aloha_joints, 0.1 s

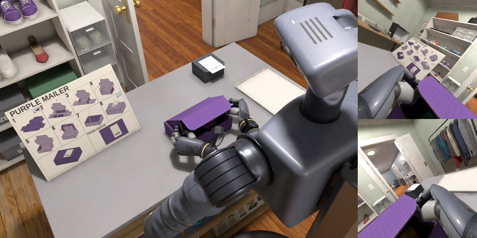R joints 4 21 -52 112 -65 -70 152, 505 -91 106, 89 37 -27, 43 -88 19, 0, tips 17 40 124, 21 56 127, 4 53 125, -12 48 120, -28 49 110. L joints 20 28 -73 113 -57 -98 161, 486 124 108, 94 -21 -26, -27 -94 -19, 0, tips 17 -39 124, 21 -55 127, 4 -51 126, -12 -47 121, -27 -49 109. Torso joints 777. Base. Camera -218 448 988, 62 -29 -73, -50 -86 -8
[0.347, 0.496, -1.275, 1.969, -1.003, -1.702, 2.816, 0.00, 0.017, -0.039, 0.124, 0.021, -0.055, 0.127, 0.004, -0.051, 0.126, -0.012, -0.047, 0.121, -0.027, -0.049, 0.109, 0.068, 0.361, -0.905, 1.947, -1.142, -1.217, 2.653, 0.00, 0.017, 0.040, 0.124, 0.021, 0.056, 0.127, 0.004, 0.053, 0.125, -0.012, 0.048, 0.120, -0.028, 0.049, 0.110, 0.777, 0.000, 0.000, 0.000]

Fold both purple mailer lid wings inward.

[0.348, 0.498, -1.277, 1.968, -0.995, -1.692, 2.814, 0.00, 0.017, -0.041, 0.124, 0.021, -0.052, 0.127, 0.004, -0.050, 0.126, -0.012, -0.047, 0.121, -0.027, -0.049, 0.109, 0.070, 0.362, -0.905, 1.943, -1.129, -1.210, 2.646, 0.00, 0.015, 0.056, 0.118, 0.020, 0.040, 0.121, 0.004, 0.051, 0.124, -0.012, 0.047, 0.120, -0.027, 0.048, 0.109, 0.776, 0.000, 0.000, 0.000]
